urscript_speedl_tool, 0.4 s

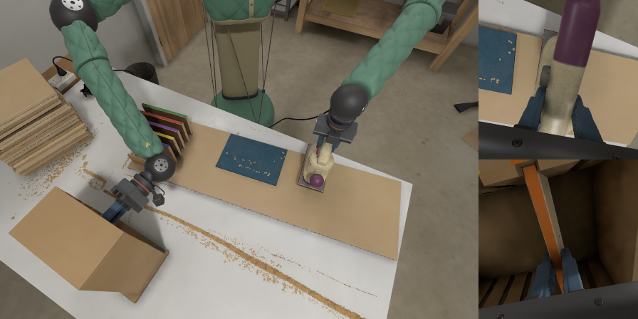R -376 631 169, -59 0 -81, 0 -100 0, 11. L 263 679 431, 0 100 0, 94 0 -35, 34. Base. Camera 1669, -3 87 49, 100 3 0

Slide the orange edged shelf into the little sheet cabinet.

speedl(in_tool([-0.002, 0.002, 0.002, -0.01, 0.01, 0.00]), a=5) # right
rq_move(194) # right
speedl(in_tool([0.001, 0.000, 0.001, 0.00, 0.00, 0.00]), a=5) # left
rq_move(198) # left
set_base([0.000, 0.000, 0.000])
